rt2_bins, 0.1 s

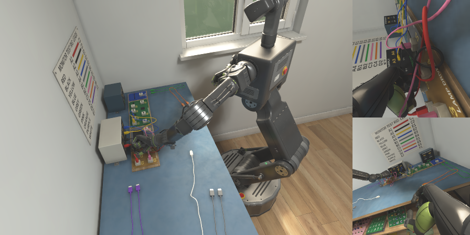R 275 1 134, -49 72 -50, 82 57 0, 9, tips 18 30 106, 18 64 108, 7 43 74, -10 40 66, -21 39 59. L 345 672 50, 26 83 -50, -96 27 -6, 1, tips 16 -35 107, 19 -57 109, 7 -45 62, -10 -43 56, -22 -42 51. Base. Camera -378 1005 898, 56 -52 -65, -72 -68 -9

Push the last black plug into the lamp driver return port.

0 128 128 128 128 128 128 230 128 128 128 128 128 128 128 128 128 128 128 128 128 128 128 128 128 129 128 128 128 254 128 128 128 128 128 128 128 128 128 128 128 128 128 128 128 128 128 128
